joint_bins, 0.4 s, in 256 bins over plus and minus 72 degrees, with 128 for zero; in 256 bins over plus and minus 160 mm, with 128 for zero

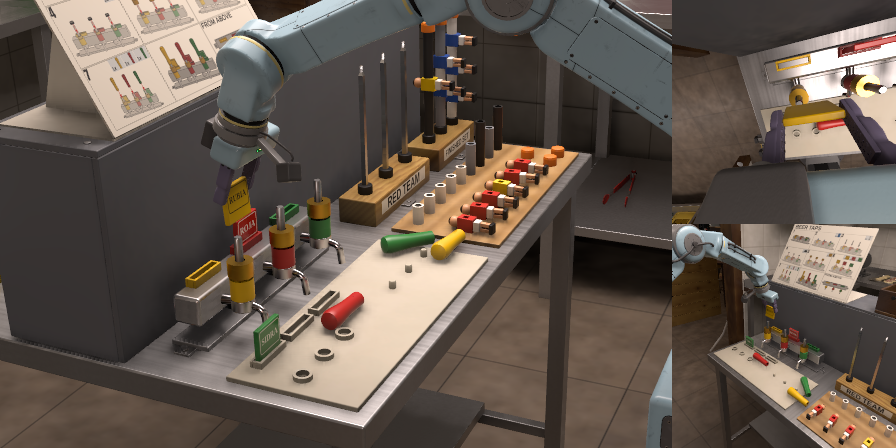R joints -13 50 -4 65 -13 54 -3, 758 127 217, 33 2 -94, -1 -100 -2, 55. Torso joints 576. Base. Camera 8 1260 741, 42 -82 -39, -89 -44 -4

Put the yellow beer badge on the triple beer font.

130 149 128 88 122 158 117 168 128 128 128 128
